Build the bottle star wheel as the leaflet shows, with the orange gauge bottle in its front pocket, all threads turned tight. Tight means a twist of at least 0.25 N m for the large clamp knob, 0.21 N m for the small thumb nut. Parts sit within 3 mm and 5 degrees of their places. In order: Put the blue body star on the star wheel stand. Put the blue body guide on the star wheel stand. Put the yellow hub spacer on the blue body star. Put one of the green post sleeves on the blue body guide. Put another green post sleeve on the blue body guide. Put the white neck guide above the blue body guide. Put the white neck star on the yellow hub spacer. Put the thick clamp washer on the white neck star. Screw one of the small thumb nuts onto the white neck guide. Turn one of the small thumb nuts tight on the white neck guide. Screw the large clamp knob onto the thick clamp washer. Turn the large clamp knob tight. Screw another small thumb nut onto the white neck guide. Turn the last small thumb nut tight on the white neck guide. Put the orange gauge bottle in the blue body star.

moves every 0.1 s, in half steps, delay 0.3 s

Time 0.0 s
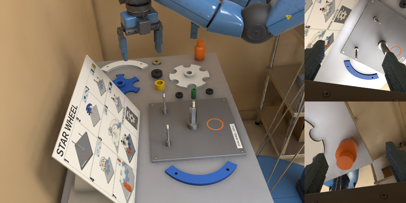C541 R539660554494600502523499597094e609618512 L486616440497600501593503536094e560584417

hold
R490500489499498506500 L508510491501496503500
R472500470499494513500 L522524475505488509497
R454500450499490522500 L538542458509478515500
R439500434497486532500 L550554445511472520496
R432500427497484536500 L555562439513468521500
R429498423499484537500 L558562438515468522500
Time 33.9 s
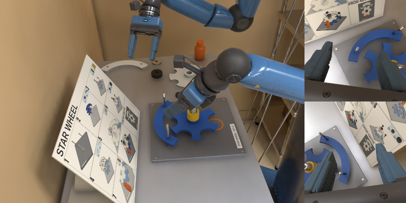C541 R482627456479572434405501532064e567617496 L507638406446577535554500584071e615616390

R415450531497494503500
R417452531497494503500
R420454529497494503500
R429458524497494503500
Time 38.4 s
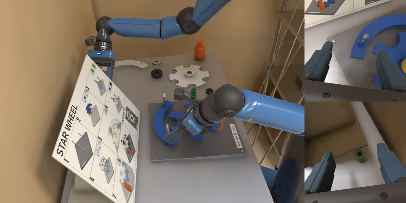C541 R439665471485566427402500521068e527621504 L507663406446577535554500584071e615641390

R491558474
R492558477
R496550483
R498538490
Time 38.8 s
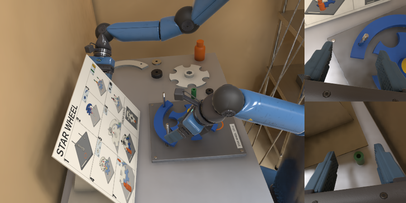C541 R438673467485566427402500520053e526620503 L507663406446577535554500584071e615641390

R500522496
hold
hold
hold
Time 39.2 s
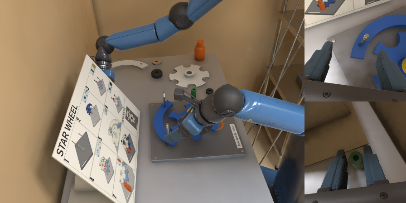C541 R437683464485566427402500520028e521615501 L507663406446577535554500584071e615641390

R500500500500500500472
hold
hold
hold
hold
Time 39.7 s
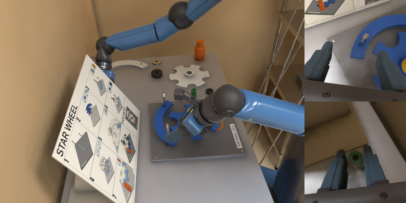C541 R437683464485566427402500521026e520615501 L507663406446577535554500584071e615641390

hold
R512482503502504501500
R525466507503506499500
R545470511501508498500
R565482515501514498500
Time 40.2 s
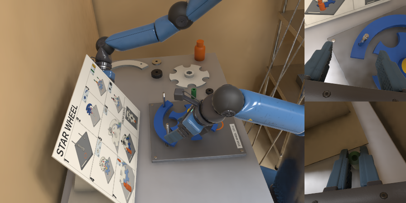C541 R437682464484567427402500521018e520615501 L507663406446577535554500584071e615641390

R578492516503518499500
R588490512503520499500
R597482507503522499500
R599472497501522498500
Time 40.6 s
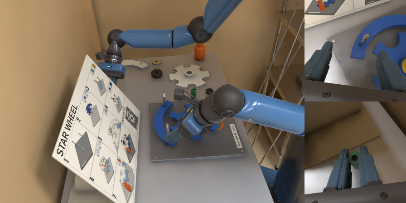C541 R449677467479568430405501530018e538629501 L507663406446577535554500584071e615641390

R595464487500524500500
R592458479500524500500
R588454473499524502500
R586452472497524501500
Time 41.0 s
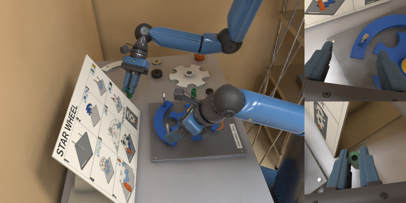C541 R470672468467570436411500546018e564641498 L507663406446577535554500584071e615641390

R586452472497524501500
R581456474497522501500
R573460477497518503500
R558468482497514503500
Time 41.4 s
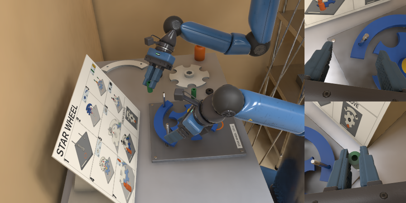C541 R489662462455569444422500562018e590644496 L507663406446577535554500584071e615641390

R541478487497510501500
R518488493497506501500 L500500500
R503496497
hold
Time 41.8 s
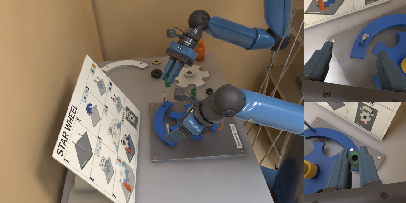C541 R504654458447567449431500572018e609642499 L507663406446577535554500584071e615641390

hold
R485500485
R471500472
R469506471
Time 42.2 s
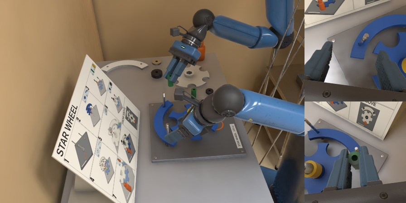C541 R506653457445567449432500573018e612641501 L507663406446577535554500584071e615641390

R475512478
R487514490
R497514497
R502512501
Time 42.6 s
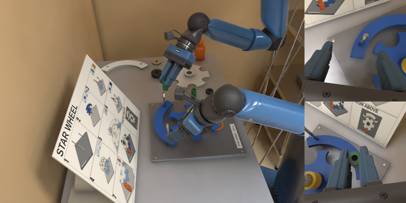C541 R500654452445567449432500573018e605642501 L507663406446577535554500584071e615641390

R502512501
hold
hold
R500500500
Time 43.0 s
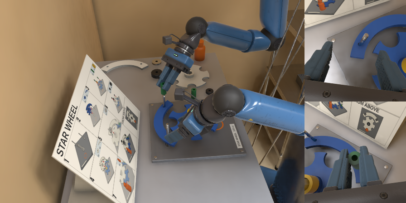C541 R499657451445567449432500573018e604642501 L508663406446577535554500584071e615641390

hold
hold
R500506500
R500514500
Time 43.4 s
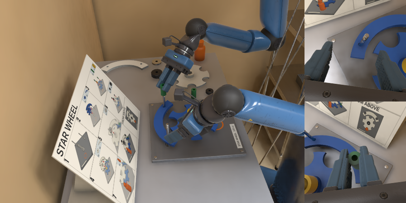C541 R499658451445567449432500573018e605642501 L507663406446577535554500584071e615641390

R500518500
R500518500
R500510500
hold
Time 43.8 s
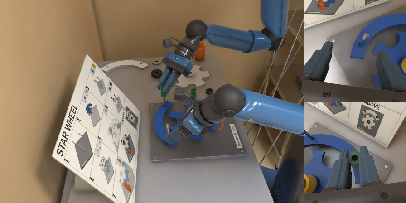C541 R499660451445567449432500573018e605642501 L507663406446577535554500584071e615641390

R502500501501500498500
hold
hold
R500516500
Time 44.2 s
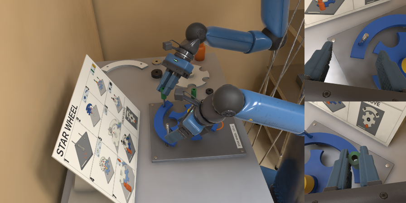C541 R499662451445567449432500573018e606642501 L507663406446577535554500584071e615641390

R500532500
R500540500
R500540500
R500532500
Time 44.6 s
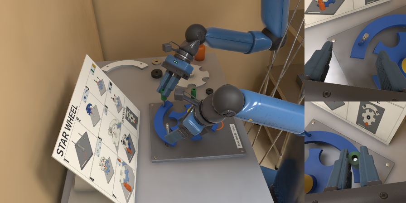C541 R499664451446567449432500573018e606642501 L507663406446577535554500584071e615641390

R500520500
R500510500
hold
hold
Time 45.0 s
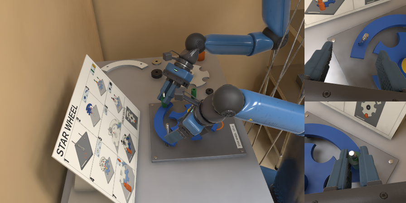C541 R499672451446567449432500573018e607642502 L507663406446577535554500584071e615641390

R500502500500500500516
hold
hold
hold
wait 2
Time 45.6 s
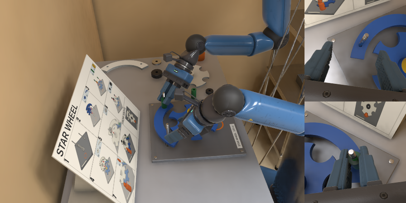C541 R499673451445567449432500573018e608642502 L507663406446577535554500584071e615641390

hold
hold
R508474506 L501484527498504499500
R514446513 L503470558495510496500
R515430522 L508464582493516495500
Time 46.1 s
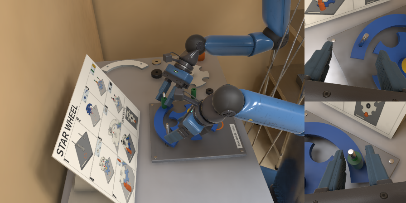C541 R499673451446567449432500573034e608642502 L507663406446577535554500584071e615641390

R509426530501502498509 L511462596494520493500
R496432549502508494500 L518470604494524493500
R480446566502514494520 L525480607496530494500
R463474580503518493500 L532496608498534495500
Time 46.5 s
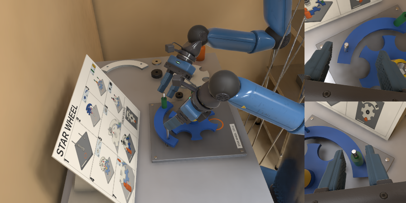C541 R501663454445567449432500573034e609641501 L508657417450579536560501580071e610642386

R449502587506522492528 L539508606500538496500
R442518588505524493500 L546520601503540497500
R440526587505524493511 L552530597504542500500
R441528586505524493500 L553540588506542502500
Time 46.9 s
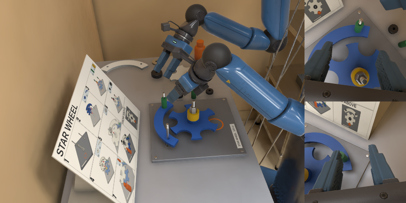C541 R498652468444570456439502579051e604643497 L514653441462582542575501566071e598644386

R442528584504524495509 L552544577509540504500
R445526581503524497500 L543538558510532502500
R450522574503522497505 L531528540508522501500
R460518557503516497500 L515516520504510502500
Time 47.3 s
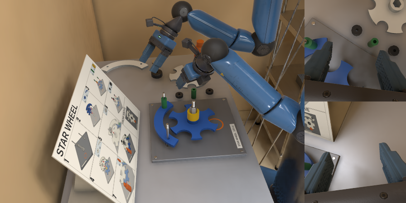C541 R485657487441575469454502589075e592644496 L524659463477582553592500539071e595644386

R473514538503512499500
R487506520
hold
hold
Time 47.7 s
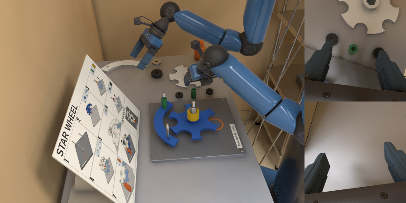C541 R474662503439577479469501595089e582644497 L531666472485579560597501523071e596644385

hold
hold
hold
L496524514500502500481
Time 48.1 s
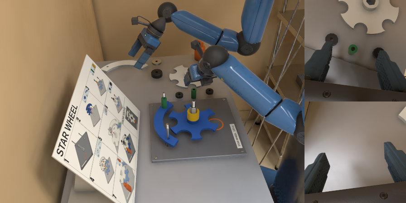C541 R472663506439577481471500596089e581644498 L531666472485579560597501523071e596644385

L493548525500502500473
L493558527
L494558524
L495550515
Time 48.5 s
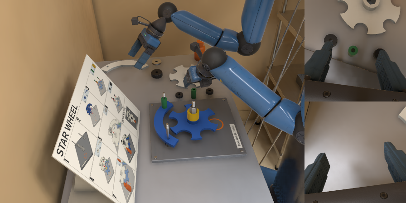C541 R472663505439577481471500596089e581644498 L531670474486579560597500522071e596644386

L498538510
L500520504
L500506500
hold
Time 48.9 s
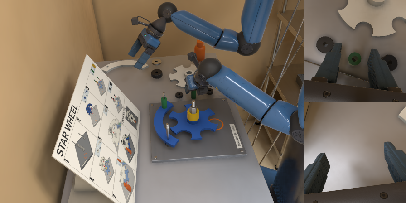C541 R472663506439577481471500596089e581644498 L529682479486579560597500522044e594644387

hold
L500498500500500500460
L500498500500500500460
L500500500500500500460
hold
L502500501500500500463
hold
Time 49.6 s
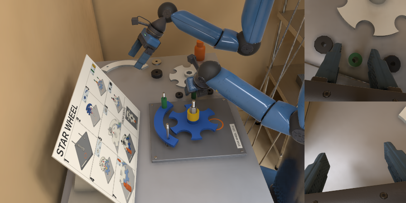C541 R472663506439577481471500596089e581644498 L529683479486579560597500522044e594644387

hold
hold
hold
hold
